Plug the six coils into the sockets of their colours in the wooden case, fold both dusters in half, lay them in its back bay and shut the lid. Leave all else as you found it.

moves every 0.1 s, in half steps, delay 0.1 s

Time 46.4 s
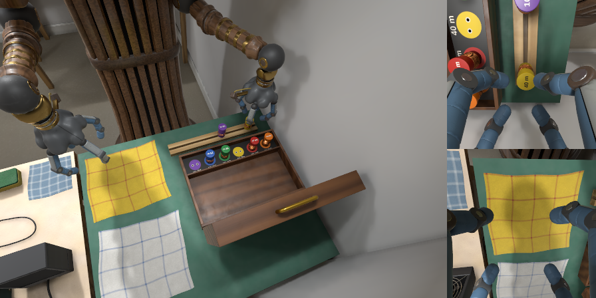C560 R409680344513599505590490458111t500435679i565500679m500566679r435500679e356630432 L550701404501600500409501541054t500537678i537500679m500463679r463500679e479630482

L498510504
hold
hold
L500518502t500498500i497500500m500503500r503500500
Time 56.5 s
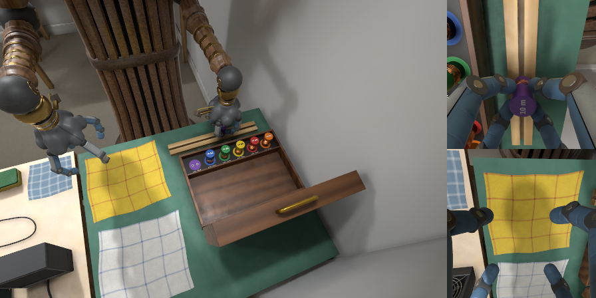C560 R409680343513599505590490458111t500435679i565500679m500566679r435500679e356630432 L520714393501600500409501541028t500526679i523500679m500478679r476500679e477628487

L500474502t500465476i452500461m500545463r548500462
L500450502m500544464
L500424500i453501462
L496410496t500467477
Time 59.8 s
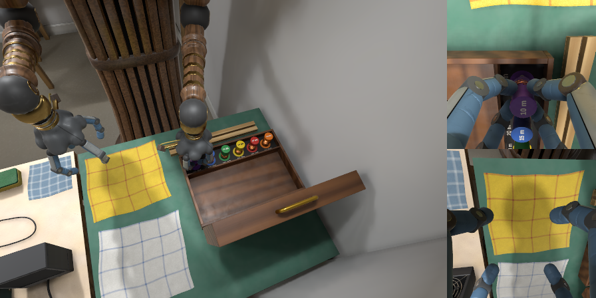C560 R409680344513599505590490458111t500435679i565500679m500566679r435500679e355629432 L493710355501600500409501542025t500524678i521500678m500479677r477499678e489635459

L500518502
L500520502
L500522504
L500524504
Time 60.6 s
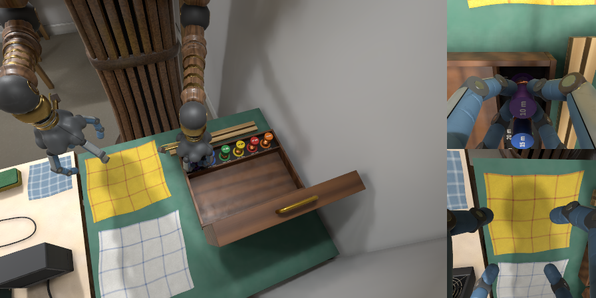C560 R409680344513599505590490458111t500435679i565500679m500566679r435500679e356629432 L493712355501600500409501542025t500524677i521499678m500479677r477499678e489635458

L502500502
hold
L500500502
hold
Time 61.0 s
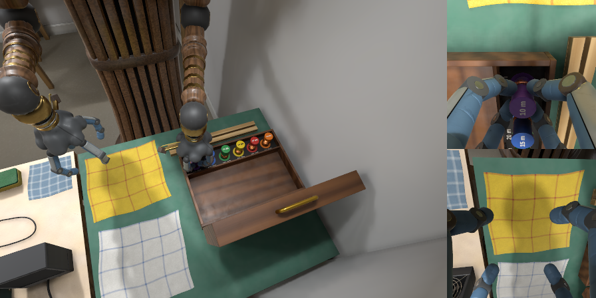C560 R409680343513599505590490458111t500435679i565500679m500566679r435500679e356630432 L493712355500600500409500542025t500524677i521499678m500479678r477499678e489635458

hold
L500500504t500472482i458501469m500539470r542501469
R500498502 Lt500488494i481500490m500518490r520501490
L500498502t500501500i499500500m500501500r500500501
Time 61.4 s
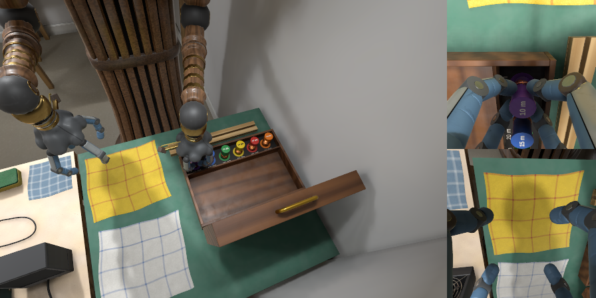C560 R409680343513599505590490458111t500435679i565500679m500566679r435500679e355630432 L493712355500600500409500542025t500524677i521499678m500479678r477499678e489635459

R502498502 L500494502t500501500i501500500m500499500r499500500
R502500496 L500474502t500501499i501500499m500499499r499500499
R504502490 L500448502t500501499i501500499m500499499r499500499
R509506478 L496422498498504500500t500504499i504500499m500496499r496500499
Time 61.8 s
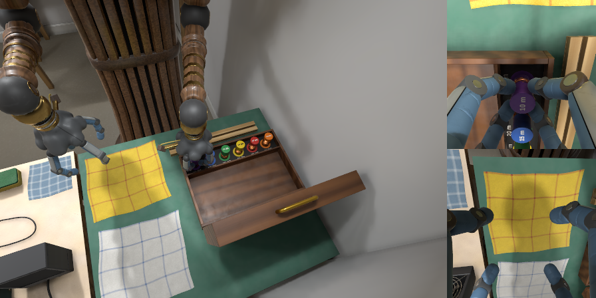C560 R409680343513599505590490458111t500435679i565500679m500566679r435500679e356630432 L493708355501600500409501542031t500527678i524499679m500476678r474498679e489635459

R513508465 L490412494498512500500t500511500i513501499m500487499r490501499
R518508451 L483438487498524500500t500510501i512501500m500488500r490501500
R522508443500502500500 L475472479498534500500t500505502i509501501m500491502
R523508439 L471492475498538500500r497501501
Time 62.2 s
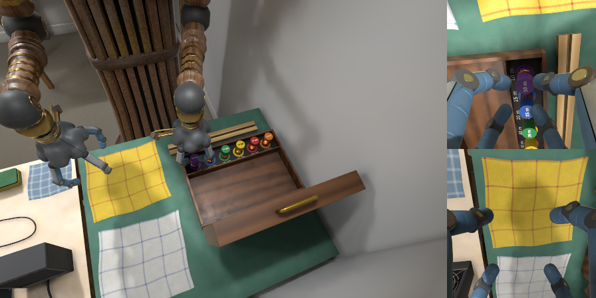C560 R413683332513599506590490458111t500435679i565500679m500566679r435500679e364633422 L489693352501600498417502556053t500537678i536500678m500464678r464499678e490635457

R523508439498502500500 L469496475496538500500t500500501m500499501
R522508441 L471496477496536502500
R520506443498502502500 L471494477496536502500
R520506443 L471496477496538500500
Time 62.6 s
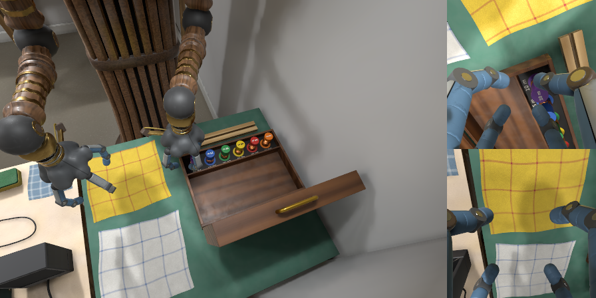C560 R418685318513599505590490457111t500435679i565500679m500566679r435500679e375635411 L483692345499600495436503577054t500537679i537500679m500463679r463500679e492635452

R522506443498502500500 L471496477494538500500
R520508441 L471496477494538502500
R520506441498502500500 L471496477496538502500
R520506443 L471496477496536500500
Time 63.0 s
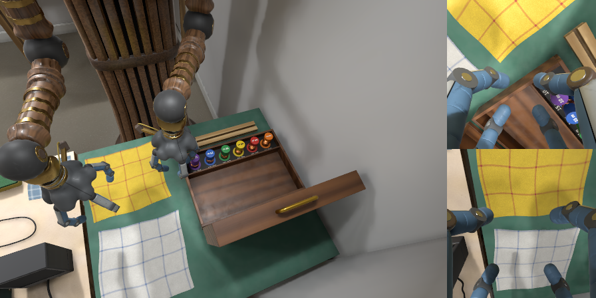C560 R422687307513599505589490456111t500435679i565500679m500566679r435500679e383635403 L477692340498600493458506591054t500537679i537500679m500463679r463500679e493635449

R522506443498502500500 L471494477496536500500
R520508441 L471494477496538502500
R520506441498504502500 L473496477494538502500
R520506441 L471496477494536502500
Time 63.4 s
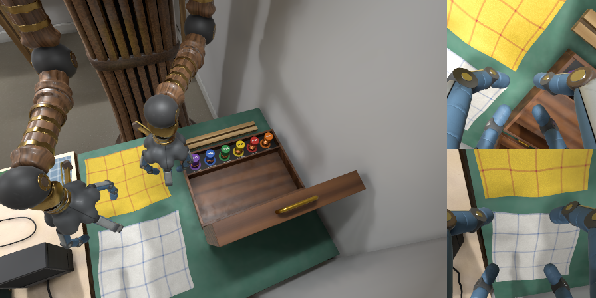C560 R427689292513599505588490454111t500435679i565500679m500566679r435500679e395633389 L470691334495599490489509599054t500537679i537500679m500463679r463500679e494635442

R522506443498502500500 L471494477496536500500
R522506443 L471496477496538500500
R520506441498502500500 L471496475496538502500
R520508441 L473498471496536502500
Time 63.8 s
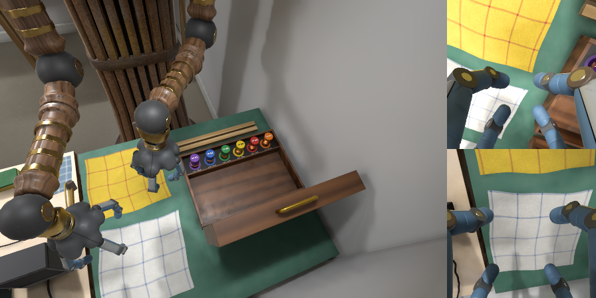C560 R432691278514599505588490453111t500435679i565500679m500566679r435500679e403629377 L463690328492599490517512598054t500537679i537500679m500463679r463500679e495634435

R520510445 L478502463496536502500
R518518455498502502500 L490514442496532502500
R513528465e523480465 L503524418498526502500
R507534480498502500500e515486479 L516532407502516502500
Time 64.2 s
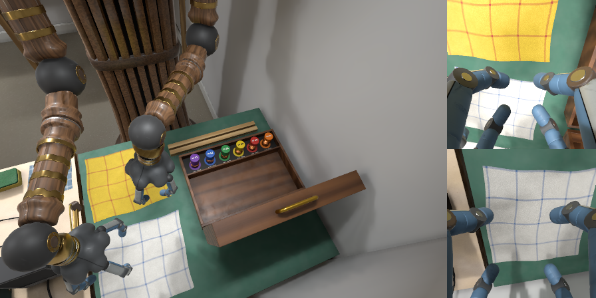C560 R436694268513599505587491452111t500435679i565500679m500566679r435500679e408625369 L461693317489599490538514591054t500537679i537500679m500463679r463500679e497633427

R504534496 L524536403502508502500
R500534504 L530538405502504502500
R500532504 L530538407502504502500
R500528504 L530534413502502502500
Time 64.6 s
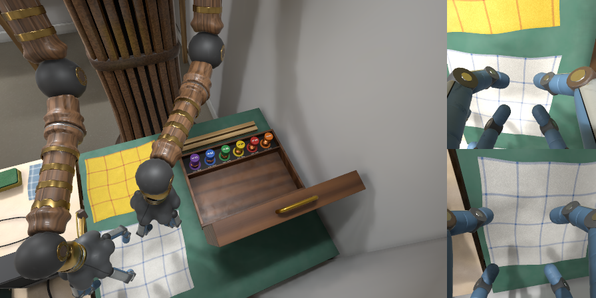C560 R437703266513599504587490452111t500435679i565500679m500566679r435500679e409624366 L467703293487599494545511588054t500537679i537500679m500463679r463500679e501623399

R500526504 L527530421502502502500
R500524504 L523526431
R500520502 L520522441500500500500
R500512502 L514516463500500500500
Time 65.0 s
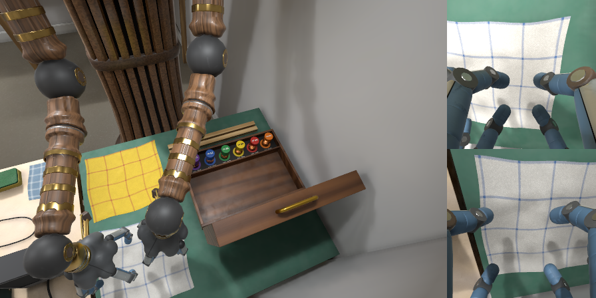C560 R436709266513599504587490452111t500435679i565500679m500566679r435500679e409624366 L472709278486599497547509588054t500537679i537500679m500463679r463500679e500610379

L507504486
hold
hold
hold
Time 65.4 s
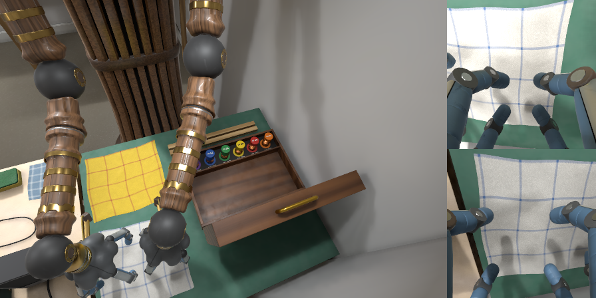C560 R436710266513599504587490452111t500435679i565500679m500566679r435500679e409624366 L473710276486599496547510588054t500537679i537500679m500463679r463500679e499607377

hold
L500498502
Re506504494 L500496502e502502492
Re506514496 Le506516496
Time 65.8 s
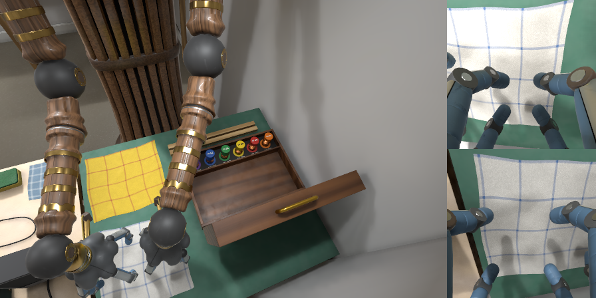C560 R436710266513599504587490452111t500435679i565500679m500566679r435500679e409624366 L472710275486599496547510588054t500537679i537500679m500463679r463500679e500608377

Re504522496 Le506526500
Re502524496 Le504526500
Re502520494 Le502520496
R500498502 L502498502
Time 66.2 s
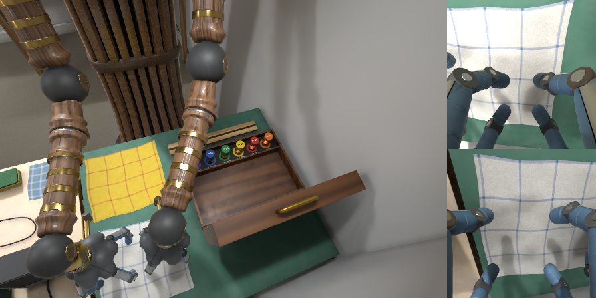C560 R436710266513599504587490452111t500435679i565500679m500566679r435500679e409630367 L473710276486599496547510588054t500537679i537500679m500463679r463500679e501615379

hold
hold
hold
hold
R500518504 L500518504t500505500i505500500m500495500r495500500
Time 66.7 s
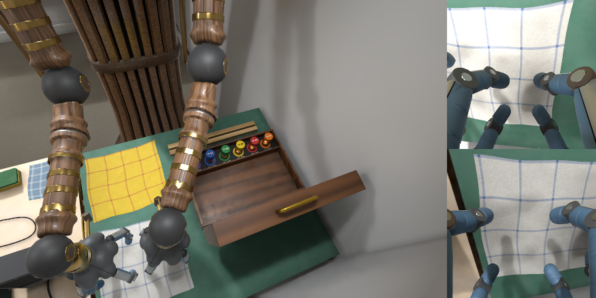C560 R436710266513599504587490452111t500435679i565500679m500566679r435500679e409630367 L473710276486599496547510588054t500537679i537500679m500463679r463500679e501615379

R500538504 L500538504500502500500t500510500i510500500m500490500r490500500
R500548502 L500546504t500515500i515500500m500485500r485500500
R500546500 L498544502t500517500i518500500m500482500r483500500
R500536502 L500536504t500517500i519500500m500481500r482500500
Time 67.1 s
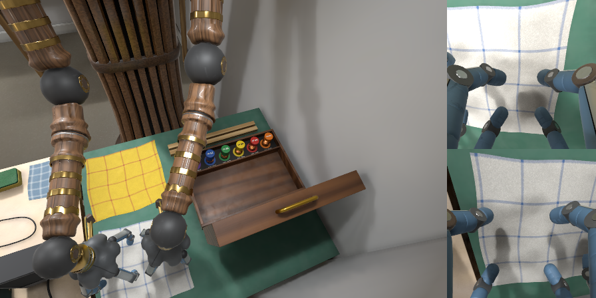C560 R436717266513599504587490452111t500435679i565500679m500566679r435500679e409630366 L472717276486599497547509588072t500546679i545500679m500455679r455500679e499613376

R502526504 L500524504t500514500i515500500m500485500r485500500
R502518504 L500518506
R500514504 L502512504
R500508502 L502506506498502500500
